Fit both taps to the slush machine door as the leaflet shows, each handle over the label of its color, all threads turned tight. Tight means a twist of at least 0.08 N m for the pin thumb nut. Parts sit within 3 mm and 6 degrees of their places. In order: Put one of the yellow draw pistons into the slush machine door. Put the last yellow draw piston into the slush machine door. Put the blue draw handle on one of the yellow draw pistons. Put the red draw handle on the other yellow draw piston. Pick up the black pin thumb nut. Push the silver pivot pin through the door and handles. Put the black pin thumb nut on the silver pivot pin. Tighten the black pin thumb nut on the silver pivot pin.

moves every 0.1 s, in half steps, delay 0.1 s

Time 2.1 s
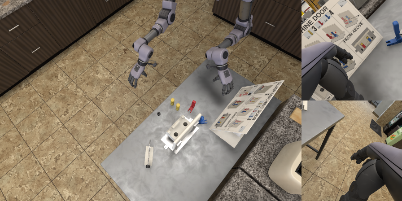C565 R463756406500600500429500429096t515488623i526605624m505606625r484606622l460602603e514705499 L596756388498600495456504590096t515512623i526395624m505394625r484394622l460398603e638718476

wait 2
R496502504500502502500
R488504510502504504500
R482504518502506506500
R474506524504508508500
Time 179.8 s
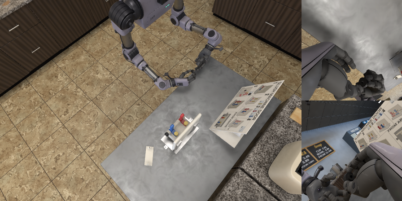C565 R549758414570497571568474431017t515530624i522563625m505562625r488543555l472540551e443726436 L561758425430500429496400504038t515480625i523427625m505427625r489460566l473462560e527727512

B506428499
B506430499
B505433499
B505437499
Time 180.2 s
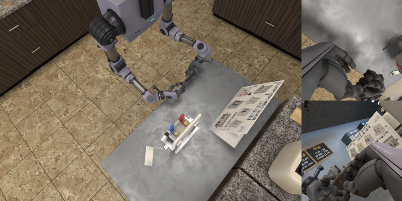C565 R532758393571497571568474431017t515530624i522563625m505562625r488543555l472540551e427726418 L543758404430500429496400504038t515480625i523427625m505427625r489460566l473462560e512727494

B505439499
B505443499
B504448499
B503454499
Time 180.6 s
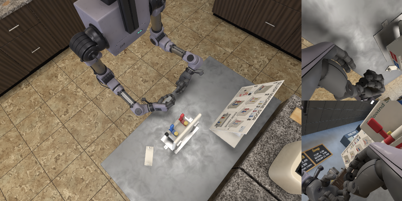C565 R512758369571497571568474431017t515530624i522563625m505562625r488543555l472540551e406726393 L524758381429500429497400504038t515480625i523427625m505427625r489460566l473462560e491727469

B503459499
B503463500
B503469500
B502476500
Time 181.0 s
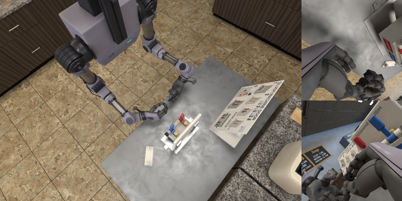C565 R502758358571497570568474431017t515530624i522563625m505562625r488543555l472540551e398726383 L513758369429500429496400504038t515480625i523427625m505427625r489460566l473462560e483727459

B501482499
B501489499
hold
hold
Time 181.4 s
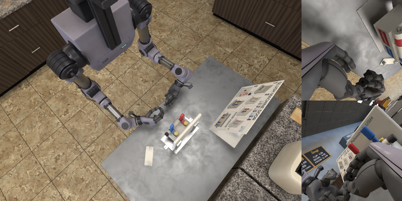C565 R496758351571497570567474431017t515530624i522563625m505562625r488543555l472540551e392726377 L508758362429500429497400504038t515480625i523427625m505427625r489460566l473462560e477727452

hold
hold
hold
hold
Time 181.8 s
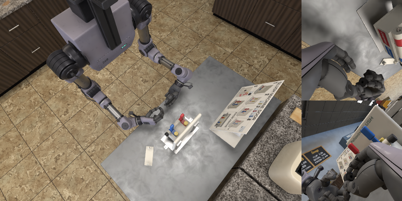C565 R496758351571497570567474431017t515530624i522563625m505562625r488543555l472540551e392726377 L508758362429500429496400504038t515480625i523427625m505427625r489460566l473462560e478727452

hold
L490500490
L480500480
L476500474
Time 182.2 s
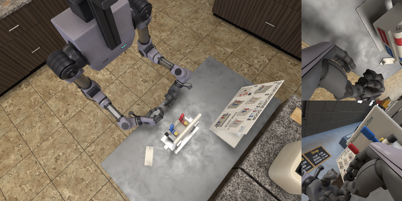C565 R496758351571497570567474431017t515530624i522563625m505562625r488543555l472540551e392726377 L507758361429500429496400504038t515480625i523427625m505427625r489460566l473462560e477727451

L476498476502498498500
L480498482
L484500486500500500500
L490502490
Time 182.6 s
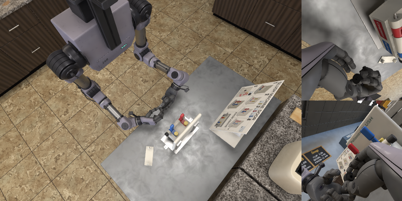C565 R496758351571497570567474431017t515530624i522563625m505562625r488543555l472540551e392726377 L502758356430501429496400503038t515480625i523427625m505427625r489460566l473462560e469728444

L492500490t500498500i500502500m500501500
L490500490t500497500i500501500l500500499
L490500490t500492499i500503500m500503500r500500498l500500498
Lt500498500r500499500l500500499
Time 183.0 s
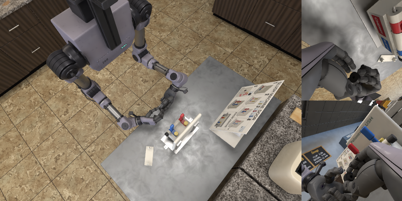C565 R496758351571497570567474431017t515530624i522563625m505562625r488543555l472540551e392726377 L500758354430501429496400503035t515478625i523428625m505427625r489460566l473462560e467728441

Lt500496500i500505500m500504500r500500501
Lt500497500i500505500m500504500r500500501l500500501
Li500505500m500504500
Lt500496500i500505500m500504500
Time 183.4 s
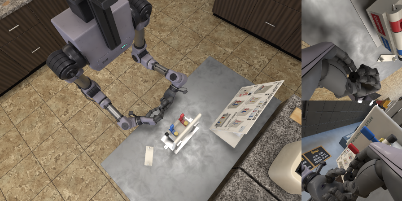C565 R496758351571497570567474431017t515530624i522563625m505562625r488543555l472540551e392726377 L499758354430501429496400503024t515472624i522434625m505432625r489460566l473462559e466727440

Lt500497500i500505500m500504500
Lt500499500i500505500m500504500
Lt500502500i500501500m500504500
Lm500505500
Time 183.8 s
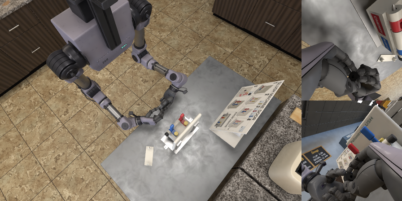C565 R496758351571497570567474431017t515530624i522562625m505562625r488543555l472540551e392726377 L499758354430501429496400503020t515472625i522437626m505437625r489460566l473462560e466727440

Lm500505500
Rt500513496 Lt500494499i500504499m500501499
Lt500489498i499506499m500503498r500500497l500500497
Rt500509498i500493498m500496499 Lt500488497i499507498
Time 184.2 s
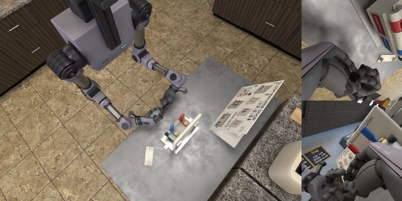C565 R496758351571497570567474431017t515530624i522563625m505562625r488543555l472540551e392726377 L499758354430501429496400503019t515472624i522438625m505438625r489460566l473462560e466727440

Rt501503499i500498499m500499499 Lm500505498r500500497
Rt501500500i500501500m500501500 Lr500500497l500500498
Rt501500500 Lt501491498m500506498r500500497l500500498
Rt501500500i500501500m500501500 Ll500500498
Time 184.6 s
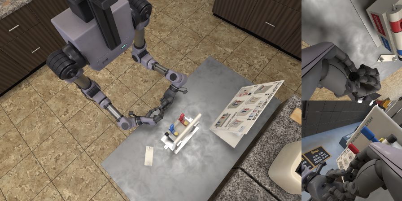C565 R496758351571497570567474431020t515529624i522564625m505563625r488543555l472540551e392726377 L499758354430501429496400503017t515470624i522438625m505438625r489460562l473462556e466727440

Rt500499500i500501500m500501500 Lm500505498r500500497l500500498
Rt500497500i500503500m500503500
Rt500493500i501507500m500507500r500499503l500499502 Lr500499497l500499498
R498500498t500494500r500499505l500499504
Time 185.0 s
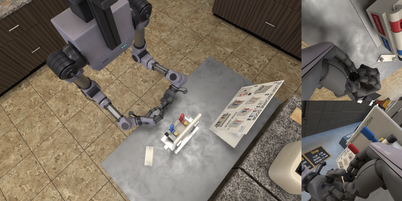C565 R496758351571497570567474431024t515527624i522566625m505565625r488543555l472540551e392726377 L499758354430501429496400503018t515471624i522439625m505439625r489460559l473462554e466727440

R490500490t500497500i500504500r500499506l500499504
R482500482r500499505l500499505 Lr500499499l500499498
R476502478r500499505l500499504
R476502476r500499504l500499504
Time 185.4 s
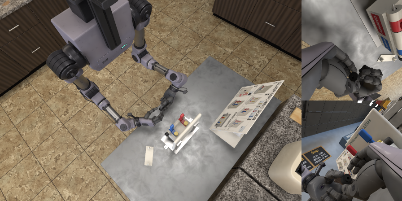C565 R493758348571497570567474431034t515522624i523571625m505570625r489541563l473538557e389726374 L499758354430501429496400503018t515471624i522439625m505439625r488458557l472461551e466727440

R478502478r500499503 Lt502490497r500499499l500499499
R484500484
R490500492
hold
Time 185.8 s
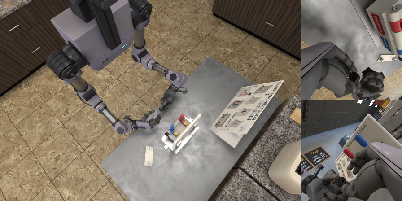C565 R489758344571497570567474431033t515522624i523571625m505570625r489540566l473538559e386727371 L499758354430501429496400503017t516471624i522439625m505439625r488457556l472460550e466727440

R500500500
hold
R502498496 L504500502t501489497i499506498
R506488476 L520504514506500506500t501488497i499507498
R510478450 L544506526512500512500
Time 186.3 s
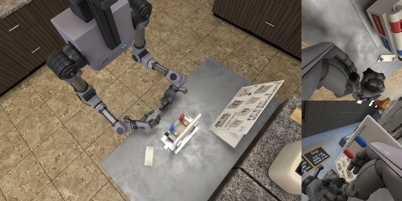C565 R489757342571497570567474431033t515522624i523571625m505570625r489540566l473538559e386727369 L501758355430501429498400502017t516471624i522439625m505439625r488457556l472460550e469728441

R517474416498500500500 L576508529518500518500
R517478392 L600510527524500524500
R519488384498500500500 L604508517524500524500t501487497m500505498
R519502390496498502500 L598508507522500522500t501486496i499508497m500506497
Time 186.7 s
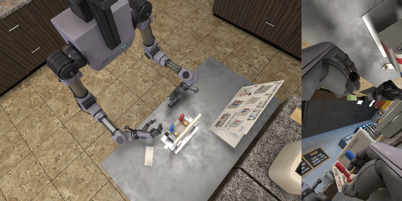C565 R492753324571498571568474431033t515522624i523571625m505570625r489540566l473538559e387727357 L518760360430501429512401488017t516471624i522439625m505439625r488457556l472460550e487727445

R521516408 L586508499522500520500t501484495i499509497m500507497
R527526436 L574506489520500518500t502483495i499510497
R532536474498500500500 L560504481518500516500
R536536504t500502500i500498500m500499500 L550504472514500514500i499509497
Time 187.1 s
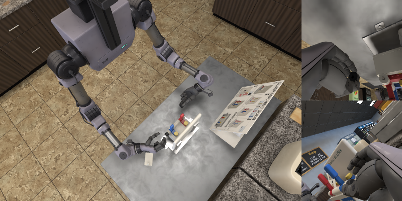C565 R497757307570499571568473432033t515522624i523571625m505570625r489540566l473538559e397725339 L536761359429500429527407473017t515470624i522439625m505439625r488457556l472460550e508722436

R534524520i500499500m500500501 L538504462512500512500t502486496i499508498m500506498
R528508522t500506499i500497500m500498500r500500499l500500499 L524502454512502510500t502488497i499507498m500504499
R514502514t500502500m500498500r500500501l500499500 L502500458
R504500504500500502500t500504500i500495500m500495500 L488500468504500502500m500505498
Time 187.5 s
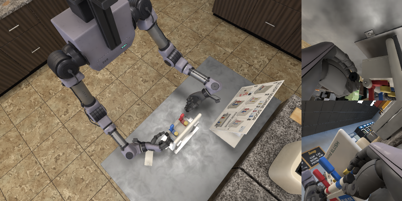C565 R504761310570499571568472433029t515526624i522569625m505569625r489540565l473538559e406725337 L543762350429500430535413465017t515470624i522439626m505438625r488457556l472460550e519715420

Rt500498500i500495500m500495500r500500501l500500501 L486502484
R498500500498502500500i500495500m500495500
Ri500495500m500495500
R500500500500500500500i500495500m500495500
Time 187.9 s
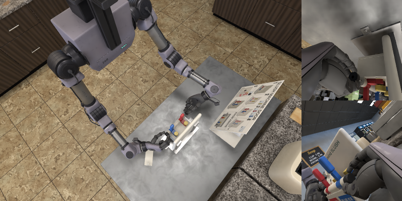C565 R504761311571500571568472432024t515525624i522563625m505564625r489540566l473538560e406725338 L541762347429500430535414464017t516471624i522439626m505438625r488457556l472460550e518714417

R500500500i499495500m500495500
Ri500499499m500499499
R500502502t500506499i500497498m500497498r500500499l500500499
R502502504t501513498i500494498m500495497r500500497l500500497
